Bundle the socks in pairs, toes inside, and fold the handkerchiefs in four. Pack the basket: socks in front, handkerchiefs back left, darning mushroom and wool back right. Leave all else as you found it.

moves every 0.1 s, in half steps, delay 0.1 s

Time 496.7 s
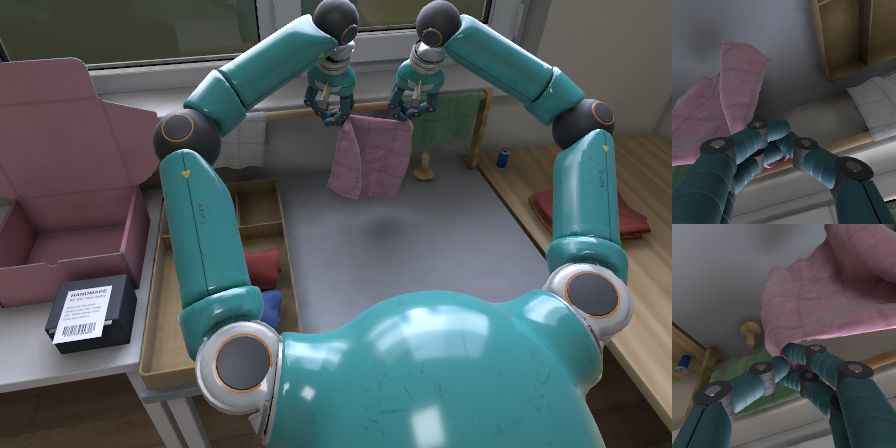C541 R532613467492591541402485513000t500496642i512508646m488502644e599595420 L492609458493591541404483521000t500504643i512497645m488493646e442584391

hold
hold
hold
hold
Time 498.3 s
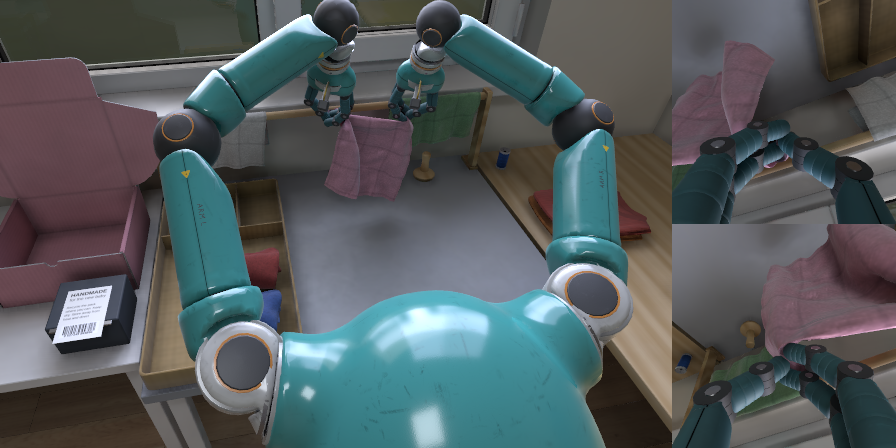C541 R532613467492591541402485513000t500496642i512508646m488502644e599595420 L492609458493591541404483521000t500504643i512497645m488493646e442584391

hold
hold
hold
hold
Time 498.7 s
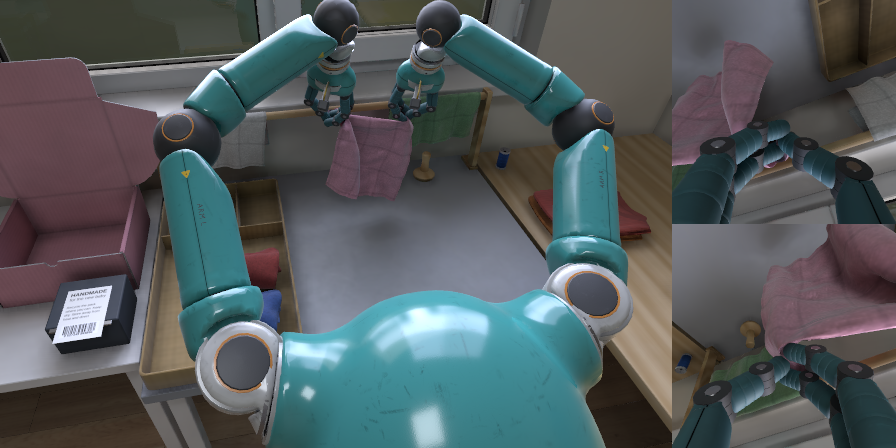C541 R532613467492591541402485513000t500496642i512508646m488502644e599595420 L492609458493591541404483521000t500504643i512497645m488493646e442584391

hold
R502500498498498500500 L500500498499508504500
R503502496 L501502496497518508500
R501502494496500499500 L501502494494526509500e497496495
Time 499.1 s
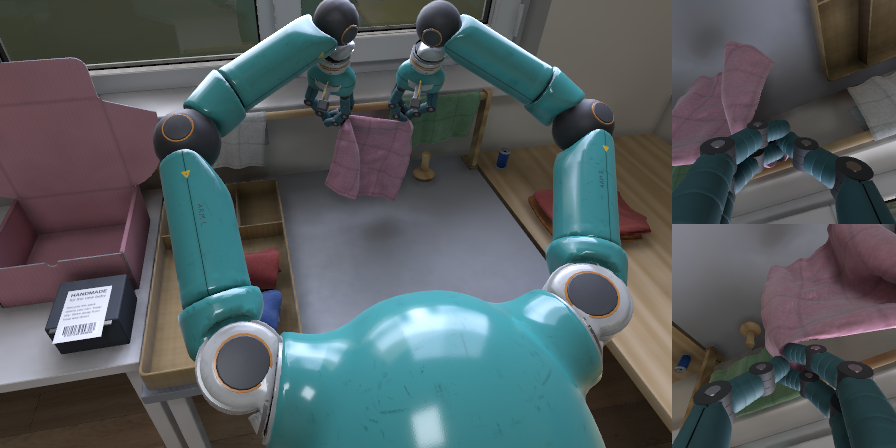C541 R532613467492591541402485512000t500496642i512508646m488502644e599595420 L492609458493591541404482523000t500504643i512497645m488493646e442584391

R501502492t500506497i500490496m500496498 L501504494494530509500
R501502492496500499500t500502499i500494498m500499500e503492496 L501502492496532510500
R501502494t500501500i500495498m500501500e503488494 L503504492494532511500
R501502494496500499500t500501500e505488493 L503504494494532511500
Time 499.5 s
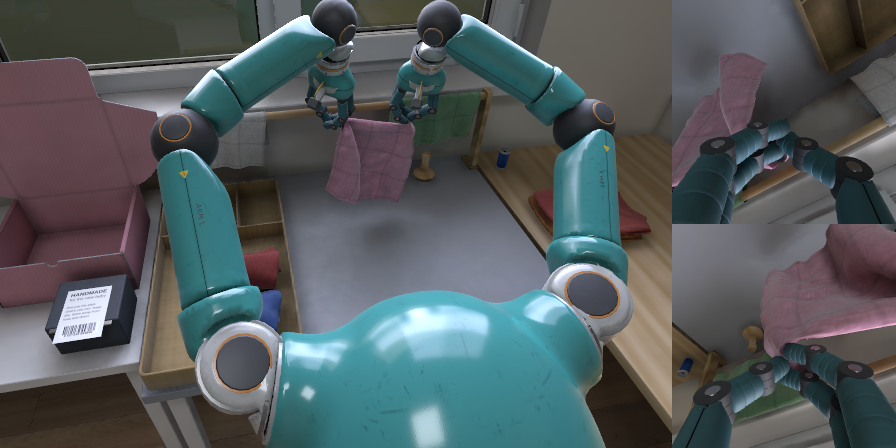C541 R533613465492592538402486513000t500496643i512508646m488502644e600594419 L492610457495592539413477544000t500504643i512497645m488493646e441584390

R503504492e503492496 L503504494494532509500
R501502492496500499500m500499500e503494496 L503504492494532509500
R501502494496500499500 L503504492494530511500
R501502494496500499500 L503504492496530512500
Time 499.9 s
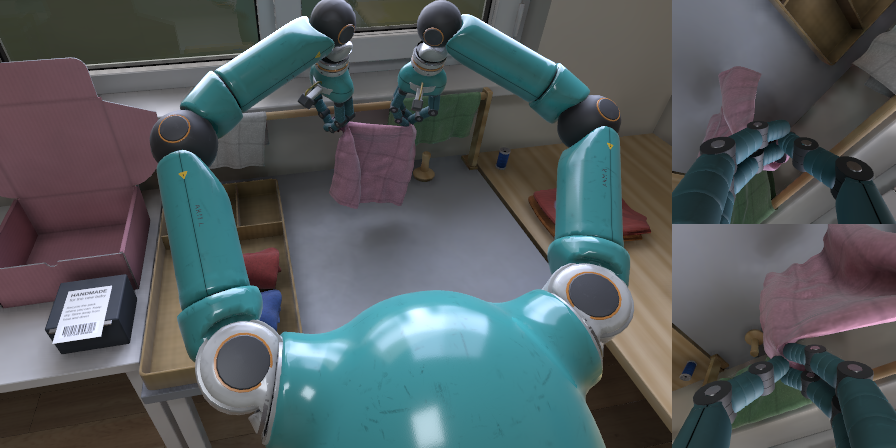C541 R533614463493593536402487513000t500496643i512508646m488503644e600592418 L493611455497593536428473564000t500504643i512497645m488493646e441584391

R501504492496500499500 L503502494496532512500
R501502492496500499500 L501504494494532511500
R503502494496500499500 L501504494494532511500
R501502494496500499500 L503504492494532509500
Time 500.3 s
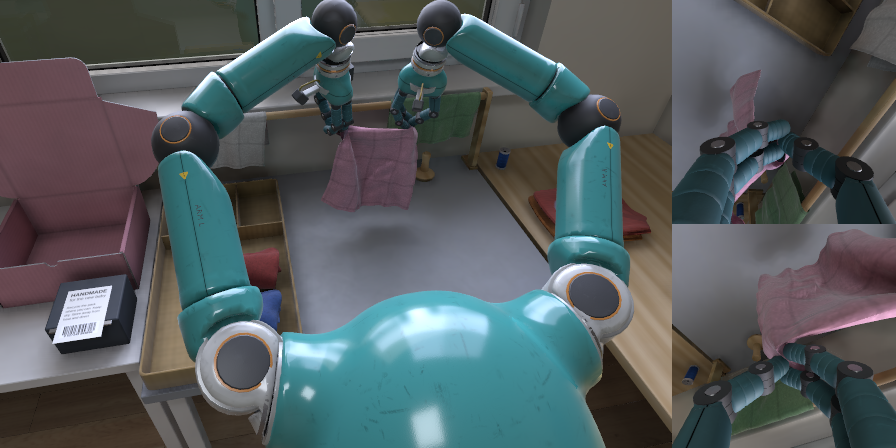C541 R533614462493594533402488514000t500496643i512508646m488503645e600592418 L493612454497594533448470580000t500504643i512497645m488493646e441585391

R501504492496500499500 L503504492494532509500
R501504492496500499500 L503504492494532511500
R501502494496500499500 L503504494494532511500
R501502494496500499500 L503504494496530512500
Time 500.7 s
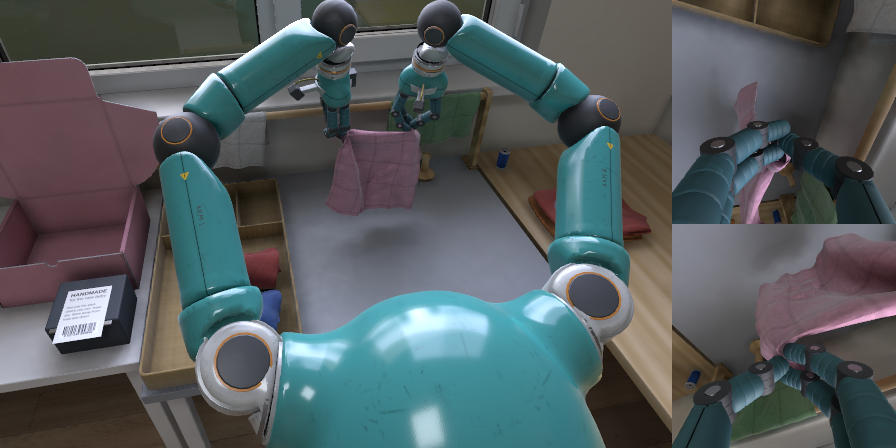C541 R534615460494595531402489514000t500496643i512508646m488503645e601593418 L494612452497595530472470591000t500504643i512497645m488493646e441585391

R501502492496500497500e503490494 L503504494496530512500
R501502492496500497500e503486492 L503502492494532509500
R501502492496500499500e503490494 L503502492494532509500
R501502494e503494496 L503504494494532511500
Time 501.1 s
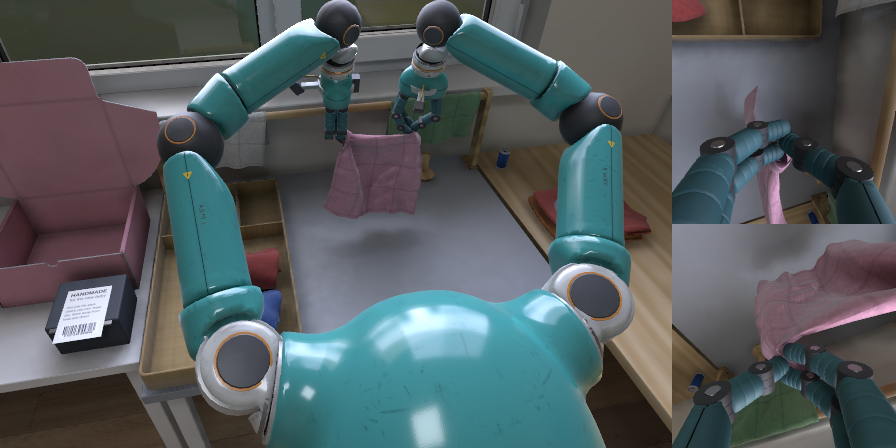C541 R534615459495596528401491514000t500496643i512508646m488503645e601591418 L495613451496596527497472596000t500504643i512497645m488493646e442586392

R501502494496500499500 L503504494494530511500
R501502494 L503502494496526510500
R501502496498500500500 L501502496497520506500
L500502498
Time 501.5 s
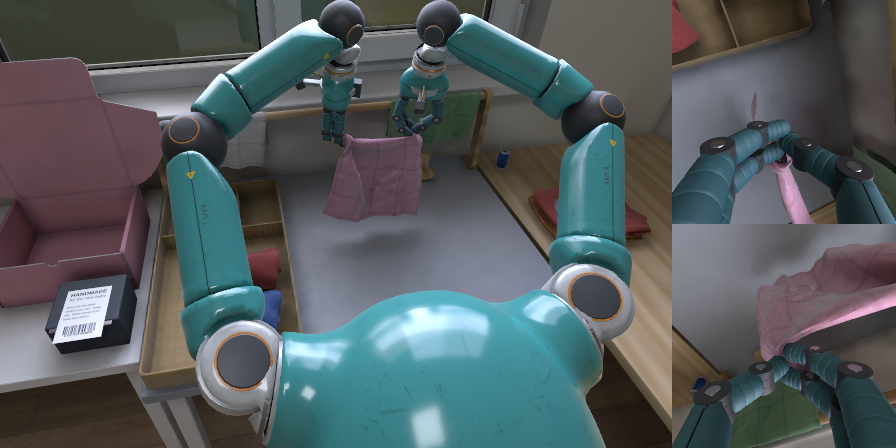C541 R534616457495597526401491514000t500496643i512508646m488503645e601590417 L495614449495597525520477595000t500504643i512497645m488493646e444586392

L500500498500502502500
hold
L500500500
hold
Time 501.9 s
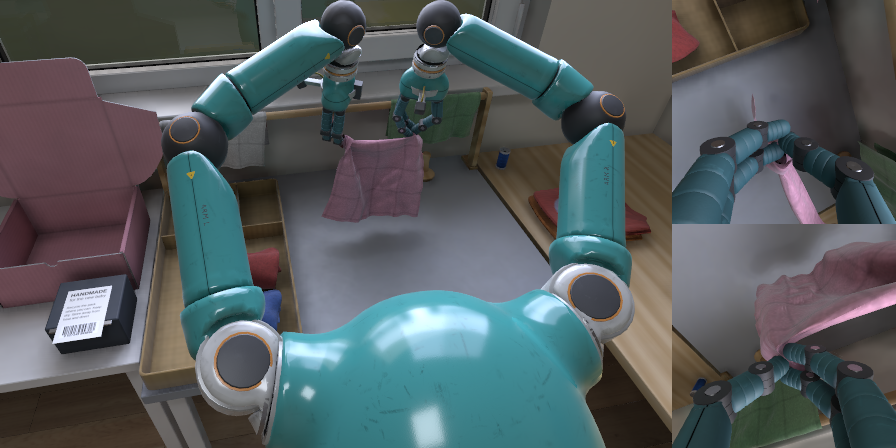C541 R534616457495597525401491514000t500496643i512508646m488503645e601590417 L495614449494597524525478594000t500504643i512497645m488493646e444586393

hold
hold
hold
hold
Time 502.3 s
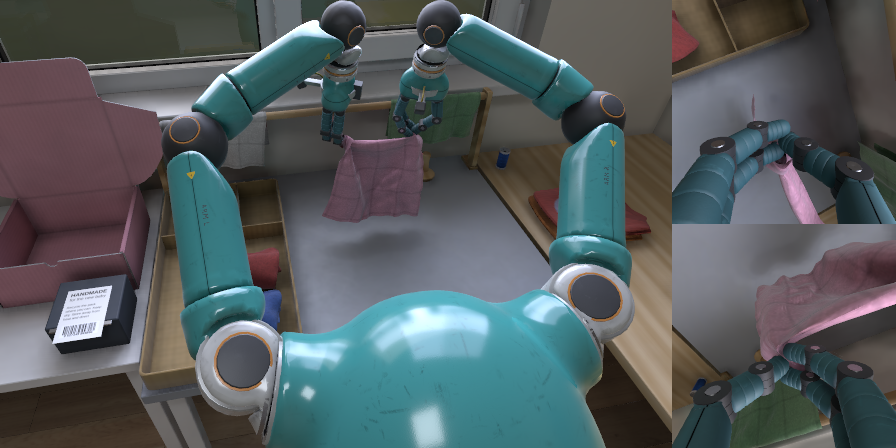C541 R534616457495597525401491514000t500496643i512508646m488503645e601590417 L495614449494597525525478594000t500504643i512497645m488493646e444586393

hold
R500502514502502502500 L498502514502500500500
R499504528502506502500 L497504530
R499508540504510503500 L495508542504500501500
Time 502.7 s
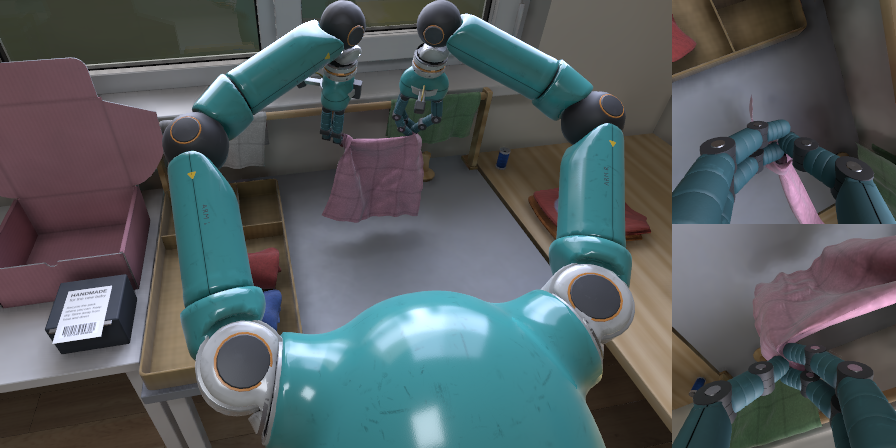C541 R534616459494596526402490516000t500496643i512508646m488503645e601590417 L495614451494597525525477594000t500504643i512497645m488493646e444586393

R498508548506510503500 L494510548506500501500
R498508550505510505500 L494510550508500501500
R498508550505510505500 L496508550506500501500
R498508550505512505500 L496510550506500501500
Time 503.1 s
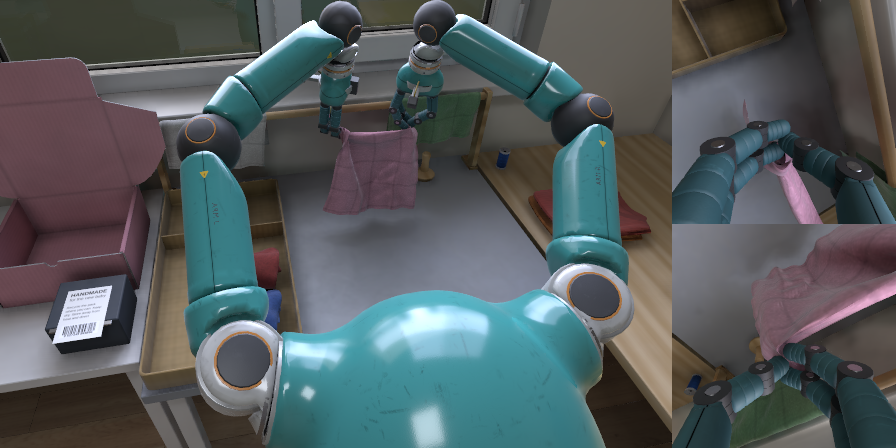C541 R534618470494595529404487523000t500496643i512508646m488503645e598592419 L494616461493595529525473593000t500504643i512497645m488493646e448588395

R499510544505512505500 L495512544506500501500
R500516526504510503500 L498518524
R501522504502510502500 L501524504
R505528485499510504500 L505530483500500500500
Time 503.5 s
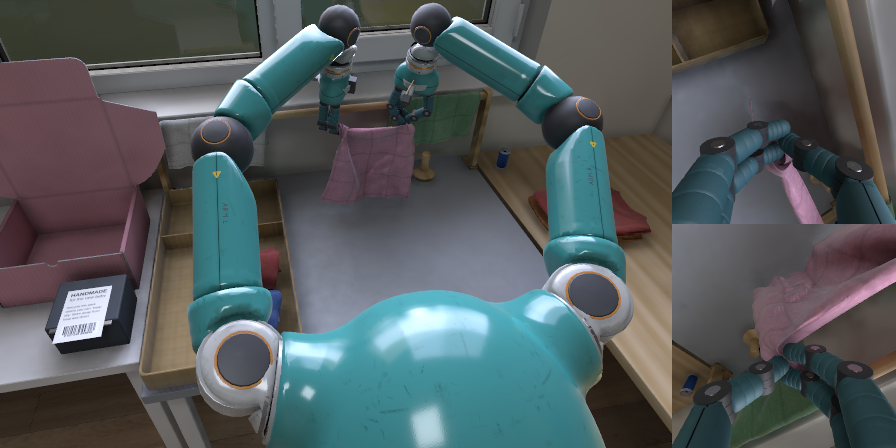C541 R533621477494595532406483530000t500496643i512508646m488503645e595594421 L494620469493595531525471592000t500504643i512497645m488493646e452590397

R507534471497510504500e529508497 L505534468498500500500
R508536465495510503500 L506536464496500499500
R506536463493512503500 L508536463494500499500
R506536463493514503500 L508536463492500499500
